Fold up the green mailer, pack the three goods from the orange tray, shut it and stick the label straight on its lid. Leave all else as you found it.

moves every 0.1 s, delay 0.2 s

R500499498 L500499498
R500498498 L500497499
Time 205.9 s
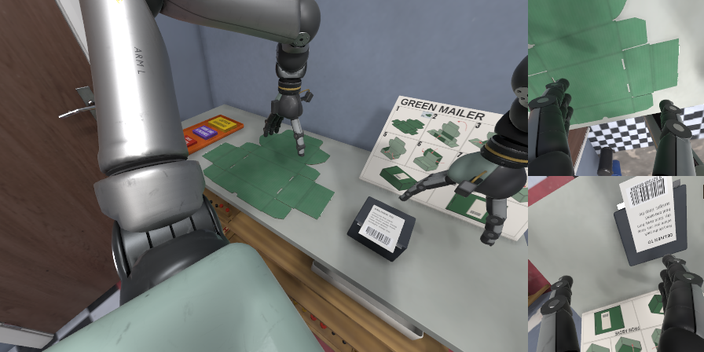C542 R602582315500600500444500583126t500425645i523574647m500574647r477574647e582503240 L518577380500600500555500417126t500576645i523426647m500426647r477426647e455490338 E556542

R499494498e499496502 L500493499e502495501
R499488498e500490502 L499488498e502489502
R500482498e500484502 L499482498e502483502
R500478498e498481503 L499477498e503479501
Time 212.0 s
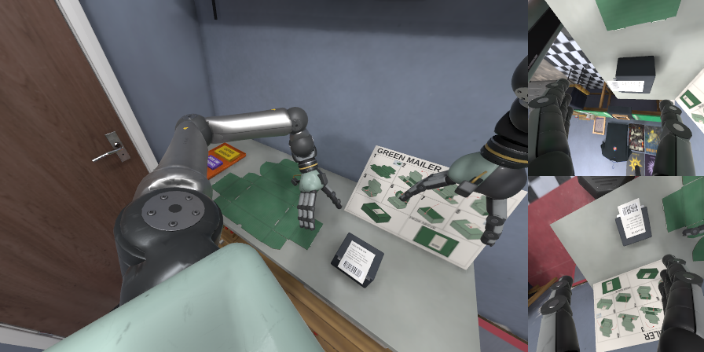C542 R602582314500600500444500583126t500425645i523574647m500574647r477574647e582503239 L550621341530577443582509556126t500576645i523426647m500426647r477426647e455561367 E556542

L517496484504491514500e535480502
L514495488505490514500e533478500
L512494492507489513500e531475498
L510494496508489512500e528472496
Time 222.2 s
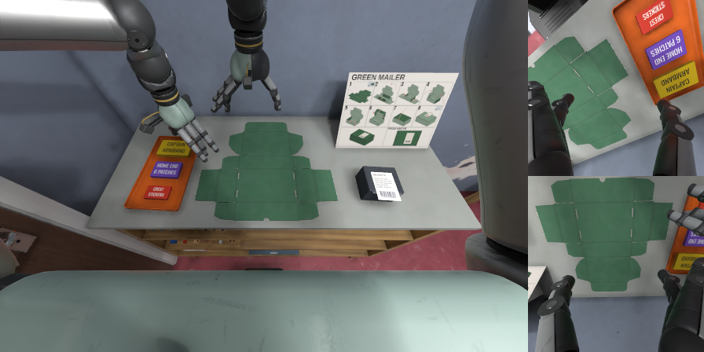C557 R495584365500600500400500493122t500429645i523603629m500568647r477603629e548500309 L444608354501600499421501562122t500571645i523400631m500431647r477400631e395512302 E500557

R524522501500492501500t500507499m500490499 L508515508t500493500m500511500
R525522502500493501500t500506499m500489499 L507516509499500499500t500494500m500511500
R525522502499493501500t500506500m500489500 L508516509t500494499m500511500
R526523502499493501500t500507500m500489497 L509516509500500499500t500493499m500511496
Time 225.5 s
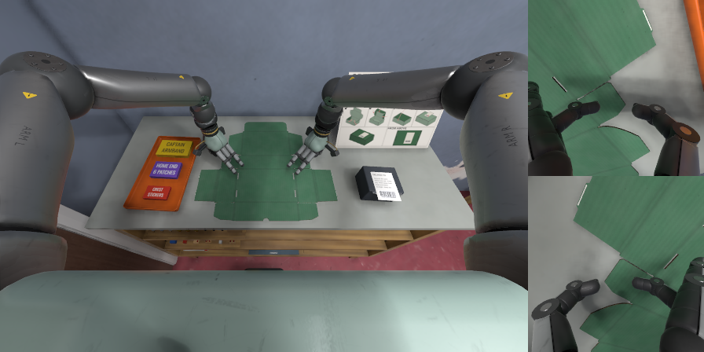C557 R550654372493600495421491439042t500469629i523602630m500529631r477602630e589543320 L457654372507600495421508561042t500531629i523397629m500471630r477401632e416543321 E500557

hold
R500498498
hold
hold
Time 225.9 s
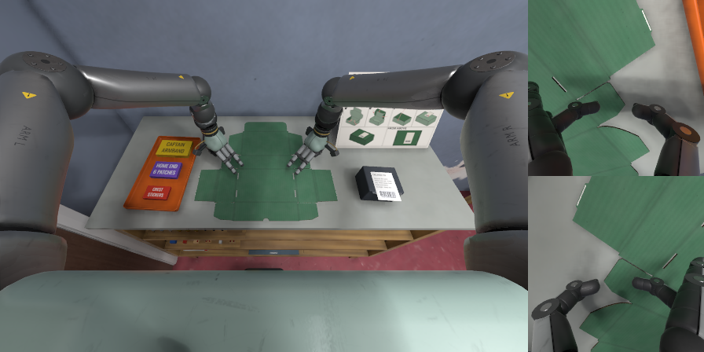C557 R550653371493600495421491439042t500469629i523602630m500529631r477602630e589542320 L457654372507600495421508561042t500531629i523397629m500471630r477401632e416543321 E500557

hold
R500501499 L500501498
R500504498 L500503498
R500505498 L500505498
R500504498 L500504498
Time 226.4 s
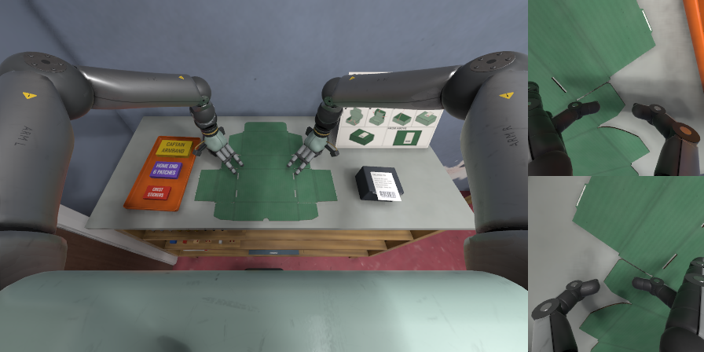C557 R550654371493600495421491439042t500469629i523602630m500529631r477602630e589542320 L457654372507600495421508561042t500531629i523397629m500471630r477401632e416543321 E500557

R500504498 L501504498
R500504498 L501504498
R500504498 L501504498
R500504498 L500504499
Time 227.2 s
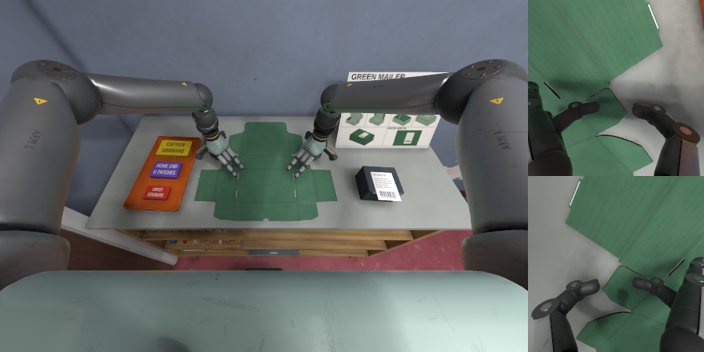C557 R550658371493600495421491439042t500469629i523602630m500529631r477602630e589545320 L457659371507600495421508561042t500531629i523397629m500471630r477401632e416546321 E500557

R500504497e498508501 L501504498
R500503498 L501504498
R500499499 L499498500
hold
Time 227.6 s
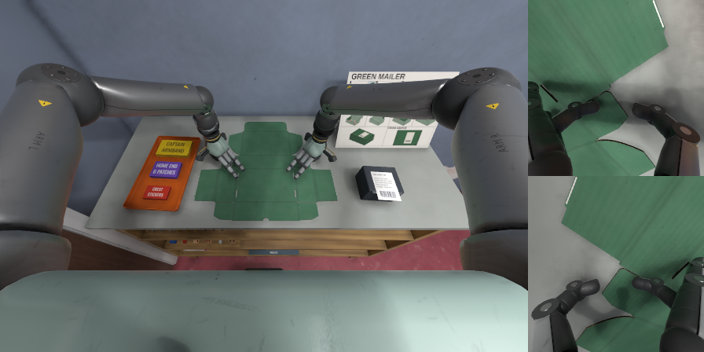C557 R550661370494600495421492439042t500469629i523602630m500529631r477602630e590549320 L458661371507600495421508561042t500531629i523397629m500471630r477401632e417548321 E500557

L499498499
L500499498
hold
hold
hold
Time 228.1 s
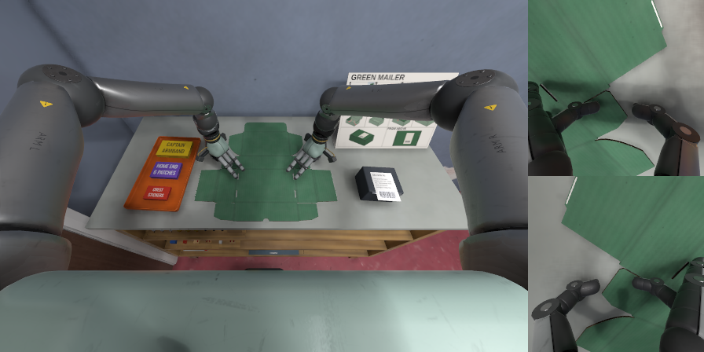C557 R550661371493600495421492439042t500469629i523602630m500529631r477602630e589549320 L457661371507600495421508561042t500530629i523397629m500471630r477401632e417548321 E500557

L500502498
L500504498500501500500
L501504498
L500499499500500500500t500501501
hold
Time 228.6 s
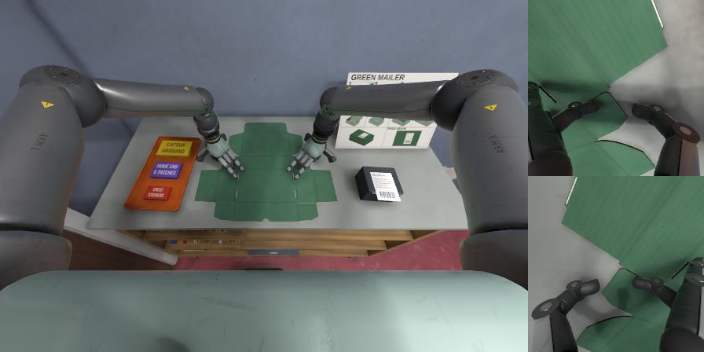C557 R550661371493600495421492439042t500469629i523602630m500529631r477602630e590549320 L457662371506600495422508562041t500530628i523397629m500471630r477401632e417548322 E500557

hold
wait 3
R498501499 L503501497499500499500
R496502498 L506502497
R492502498 L508502497
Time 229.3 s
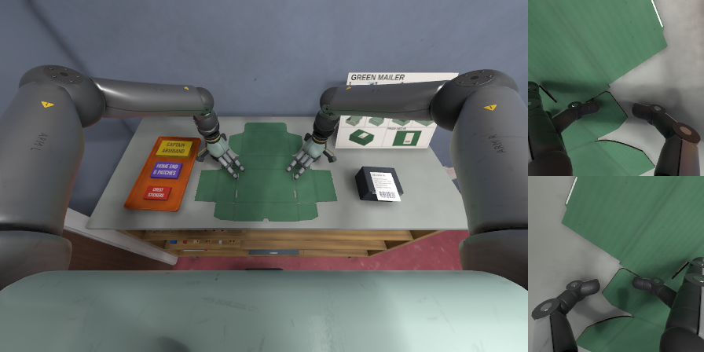C557 R550661371493600495421492439042t500469629i523602630m500529631r477602630e589549320 L457661371506600495422508561042t500531629i523397629m500471630r477401632e417548321 E500557

R490502498 L510502498t500500501
R489502499 L511503498
R490502499 L510503499
R491502499 L509503499t500499502
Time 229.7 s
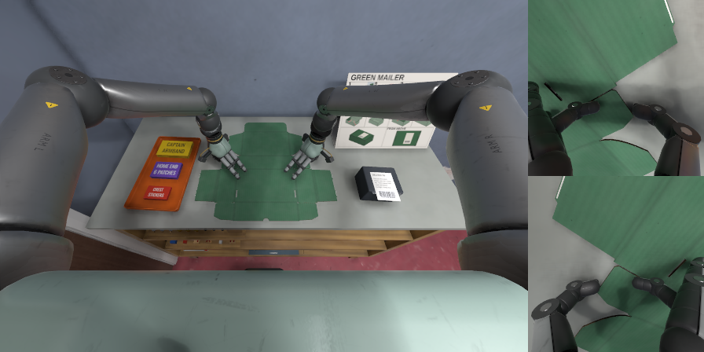C557 R548661371494600495421492439042t500469628i523602630m500529631r477602630e588550321 L460662371507600495421509561042t500531628i523397629m500471630r477401632e419549322 E500557

Rt500503501 L508503500t500497502
Lt500497501i500501501m500504499r500497497
Rt500505501 L507503500t500494499i500505504m500508497r500499500
Rt500506500 Lt500491499i500506505m500512496r500503502
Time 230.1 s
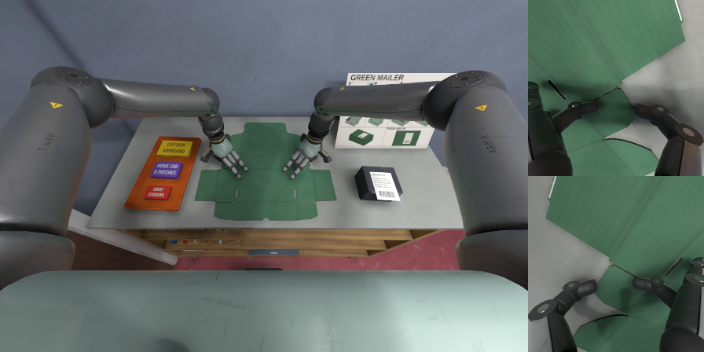C557 R546661371494600495420493440046t500465629i523602630m500529631r477602630e587550322 L461661371506600495421508560046t500534629i523397629m500471630r477401632e420549323 E500557

Rt500507500 L507502500t500496500i500499499m500497501r500496496
R495499499t500508500 L506498500
R496494499t500508500 L505494500t500495501r500495496
R495489499t500509499 L505489500t500494500m500496501
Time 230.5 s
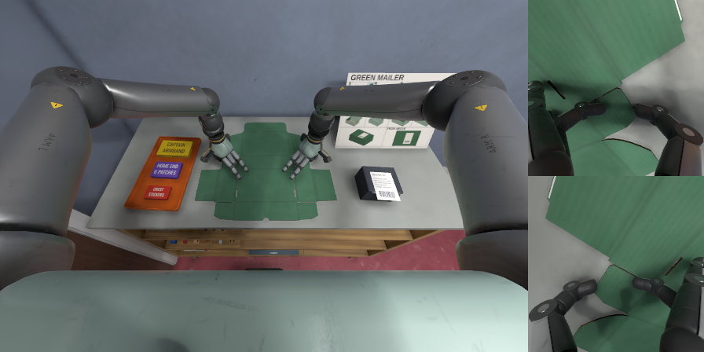C557 R547661371495600495420493440046t500466629i523602630m500529631r477602630e587550322 L461662371506600495420508560037t500534628i523402632m500479628r477402633e420549323 E500557

R494485498 L506484498t500493499i500499499
R491482497 L508482497500502499500t500492498
R489482497t500508497 L511482498t500490497
R488484498 L513484499
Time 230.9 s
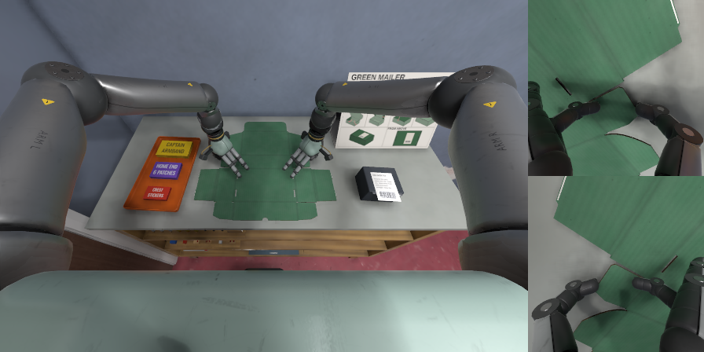C557 R546657370494600495421492440044t500468631i523602630m500529631r477602630e588547320 L461658370506600494421509560046t500536631i523398629m500471630r477397629e418546321 E500557

R488488498t500509497 L512487499t500489496
R496491498t500508497 L505489498t500489496
R505495497499498501500t500508497 L496494496t500489497
R516507492500494500500t500503499 L485507492500506499500t500495499
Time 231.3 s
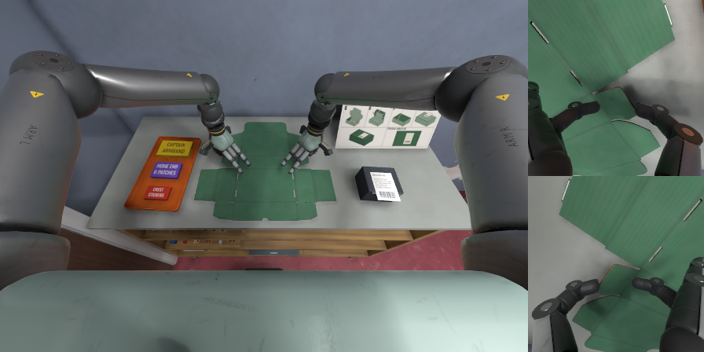C557 R544650371494600495421492440043t500469629i523602630m500529631r477602630e588544321 L464651371506600495421508561045t500534630i523398629m500471630r477397629e419543322 E500557

R520519487500489500500t500496501 L480519488500511500500t500503501
R515525489500492500500t500494502 L486525490500508500500t500505502
R505523496 L495523496500503500500
R501517499 L499517499t500503501e508508504
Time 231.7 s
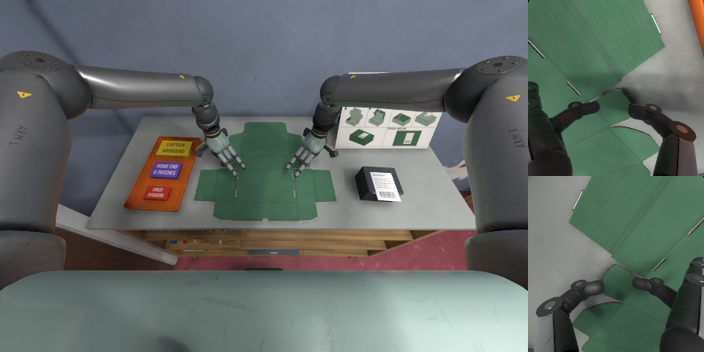C557 R549653368494600494426492433037t500474628i523602630m500529631r477602630e592544319 L459654368507600494427509568037t500526627i523398629m500471630r477397629e415543320 E500557

R498509499e492505503 L502509499e507504503
R494503498 L506502499
R489501498 L510501498t500502501
R488501499 L512501499
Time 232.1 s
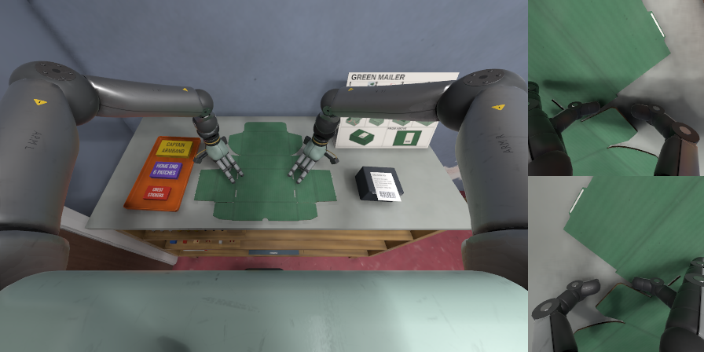C557 R550661367494600494428492431042t500470629i523602630m500529631r477602630e591548319 L458661367506600493429509569040t500529628i523398629m500471630r477397629e416546321 E500557

R489501499 L512501499
R492501499 L508501499
hold
Rt500499501 L501501498
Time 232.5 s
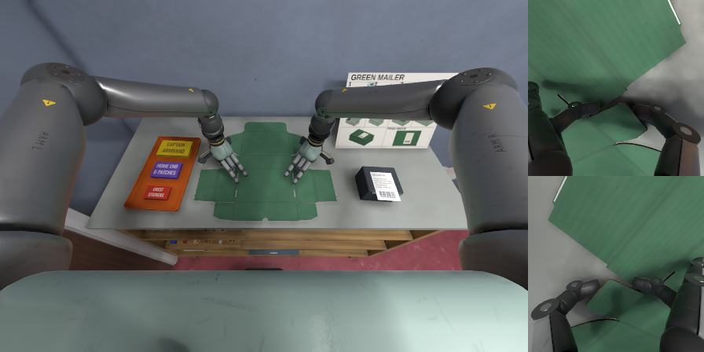C557 R546661367494600494428492431042t500469628i523602630m500529631r477602630e588549321 L462661368506600494429509569042t500531628i523398629m500471630r477397629e419547322 E500557

hold
R498500498499499501500 L501500498t500501502
R494494498499498501500 L505495498499502499500
R489488498500496500500 L509489498499505499500
R489483498500494500500 L509483498500507500500
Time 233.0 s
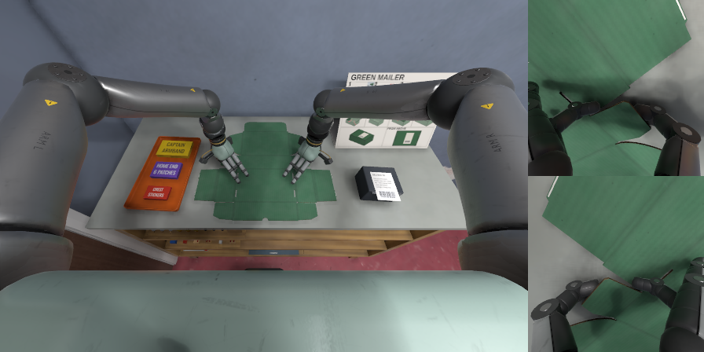C557 R545661367494600494428492431043t500469628i523602630m500529631r477602630e588549321 L463661368506600494429509569042t500531628i523398629m500471630r477397629e419547322 E500557

R490482497500492500500t500501500 L509481497501509500500t500499499
R489483496500490500500 L511483497500510500500
R488485496500488500500 L512484497500511500500t500498499
R487487497500487500500t500502500 L513487497500512500500
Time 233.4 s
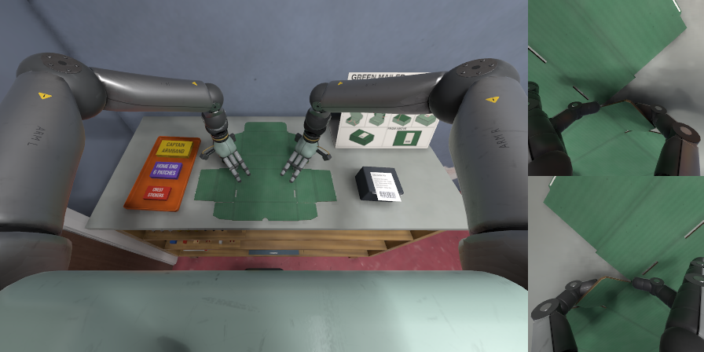C557 R541655366494600493434491425044t500468629i523602630m500529631r477602630e586545321 L466656367506600493436509576043t500532630i523398629m500471630r477397629e420543322 E500557

R486490497500486500500 L514490497500514500500
R484493497500485500500 L515493497500515500500t500498499
R484496497500485500500t500501499 L516496497500515500500
R484500497500484500500 L516500497500516500500
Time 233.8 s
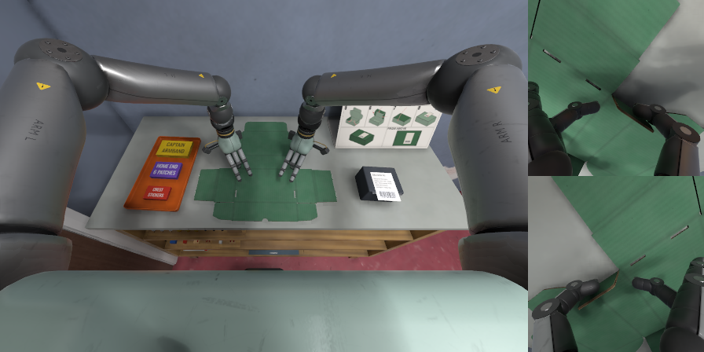C557 R535650366496600492450491414043t500469629i523602630m500529631r477602630e582541322 L472650366505600492451509587042t500531629i523398629m500471630r477397629e425539323 E500557

R484503497500484500500e480498504 L515503497500516500500e518506503
R486506498501484503500e486501503 L514506498500516497500e510510502
R487508498501484506500 L513508498501516494500
R490510498501484507500 L511510498501516493500
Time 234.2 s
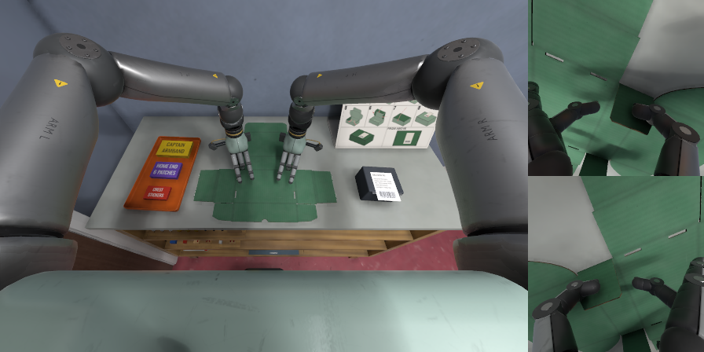C557 R528650365497600491471491405042t500470629i523602630m500529631r477602630e575539323 L479650365503600491473509596041t500530629i523398629m500471630r477397629e431539324 E500557

R491512498501485507500 L509512498501515493500
R492512499501490507500 L508512498501510493500t500501500
R493511499501496506500 L506511499501505494500
R495510499501499504500t500499500 L505510499501502496500
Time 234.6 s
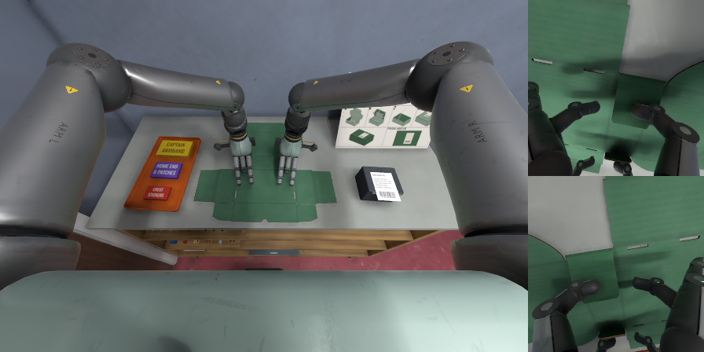C557 R523654365490599491496491401042t500470628i523602630m500529631r477602630e574541324 L484655365510599491497510599041t500530628i523398629m500471630r477397629e432542324 E500557

R496506498 L504506499
R500484499500500500500 L500484499500500500500
R506461498500499498500t500499501 L494462499500500502500t500501501
R519453498500500495500 L480454498500500505500
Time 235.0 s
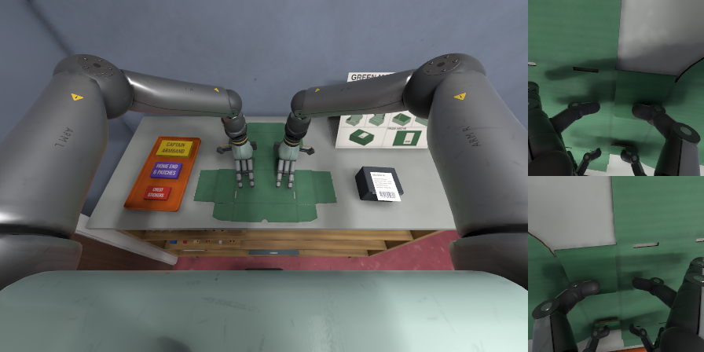C557 R521658365485598492500492400042t500470628i523602630m500529631r477602630e575545324 L486659365516598491502509600041t500530628i523398629m500471630r477397629e431545324 E500557

R530461495500501493500 L470460495499499506500
R531474489499506494500e516478492 L469474489499493506500
R528486481499512495500 L472486480499488506500
R524494474499516496500 L476494473499485504500
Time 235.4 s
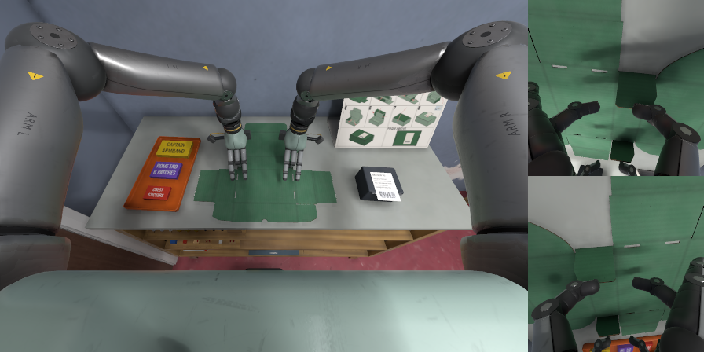C557 R528642364490599492500492400043t500469629i523601630m500529631r477601630e580533321 L479642364510599491502509600042t500531629i523398629m500471630r477397629e425533322 E500557

R522497470499517496500 L478497471499482503500
R520498469499518496500 L480499469499482504500e477498491
R517500469499518497500 L482500468499482504500e479498491
R514504467499518498500 L485504466499482502500e476504490
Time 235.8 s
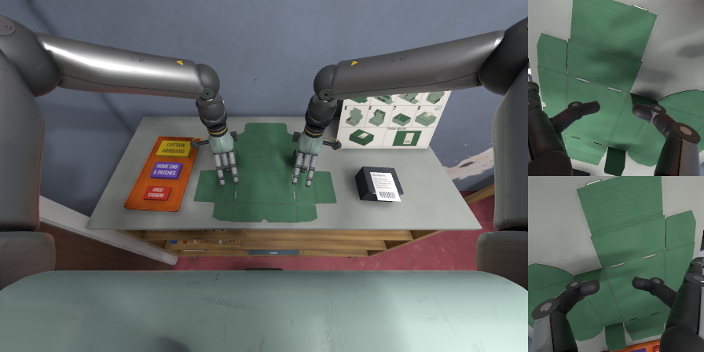C557 R539638354495600492478491403043t500469629i523601630m500529631r477601630e592529316 L467639354506599492479509597042t500531629i523398629m500471630r477397629e412530318 E500557

R511509465499518500500 L489509466500482501500e477509491
R508511465500518500500 L492512465500482500500e479511491
R507512465500518500500 L493513464499482500500
R506513464500518500500e517511491 L493513464499482500500
